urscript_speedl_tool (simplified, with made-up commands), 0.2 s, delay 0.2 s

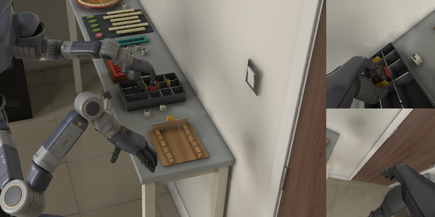R -72 1104 1153, 0 100 0, 99 0 -10, 96, tips 15 -12 123, 21 106 124, 4 106 125, -13 107 122, -28 104 102. L -51 1289 1791, 13 99 6, -94 14 -32, 12, tips 15 -34 124, 24 -60 125, 6 -60 126, -10 -41 62, -22 -38 59. Base. Camera 1350, 1 62 79, 100 -1 0

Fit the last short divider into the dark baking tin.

right: speedl(in_tool([0.000, 0.000, 0.000, 0.00, 0.00, 0.00]), a=5)
right: rq_move(0)
right: set_thumb([0.000, 0.000, 0.000])
right: set_index([0.000, 0.000, 0.000])
right: set_middle([0.000, 0.000, 0.000])
right: set_ring([0.000, 0.000, 0.000])
right: set_little([0.000, 0.000, 0.000])
left: speedl(in_tool([0.083, -0.026, -0.134, 0.01, 0.10, 0.60]), a=5)
left: rq_move(224)
left: set_thumb([0.000, 0.000, 0.000])
left: set_index([0.000, 0.000, 0.000])
left: set_middle([0.000, 0.000, 0.000])
left: set_ring([0.001, 0.000, 0.008])
left: set_little([0.000, 0.000, 0.000])
set_base([0.000, 0.000, 0.00])
